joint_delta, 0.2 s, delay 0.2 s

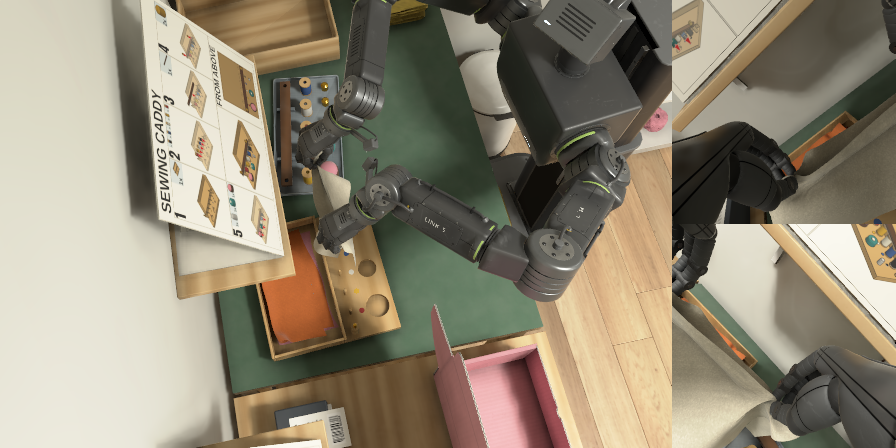R joints 121 19 -108 91 -98 68 -107, 581 -12 227, 4 0 -100, 100 4 4, 1, tips 13 36 103, 18 48 105, 4 51 104, -11 46 102, -23 48 91. L joints 125 38 -115 98 82 -65 64, 591 153 227, 3 0 -100, -100 -3 -3, 0, tips 14 -37 102, 18 -49 104, 4 -50 104, -11 -48 103, -23 -49 92. Torso joints 614. Base. Camera 674 598 1458, -7 -35 -93, -95 30 -4

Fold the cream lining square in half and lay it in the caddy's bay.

R500497501497501501500499t500505498i500496499m500499499r500500500l500500500 L500502500500500500497501t500496498i500503499m500500500r500500500
